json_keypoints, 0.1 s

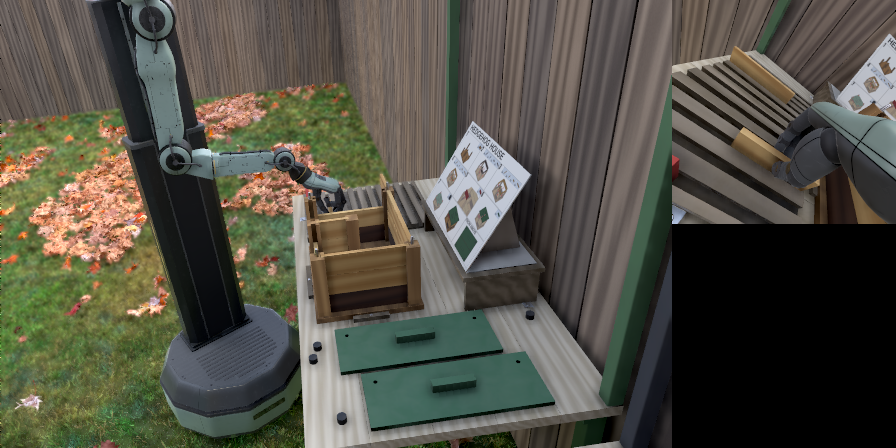R 251 401 48, 4 6 -100, 52 85 7, 14, tips 19 39 149, 30 73 150, 9 73 150, -13 49 79. Base. Camera 1602 -486 897, -72 48 -49, 60 80 -9
{"arm": {"points": [246.6, 393.8, 168.1, 242.1, 386.2, 47.2, 259.7, 415.3, 49.5], "thumb": [19.3, 39.4, 148.7], "index": [30.3, 72.6, 150.4], "middle": [8.7, 72.6, 149.9], "ring": [-13.3, 48.8, 79.3]}, "base": [0.0, 0.0, 0.000]}

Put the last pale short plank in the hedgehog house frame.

{"arm": {"points": [246.7, 393.8, 167.4, 243.5, 388.3, 46.7, 258.4, 412.9, 48.6], "thumb": [19.3, 42.9, 148.7], "index": [30.3, 68.1, 150.4], "middle": [7.7, 69.1, 149.9], "ring": [-13.4, 49.2, 78.7]}}
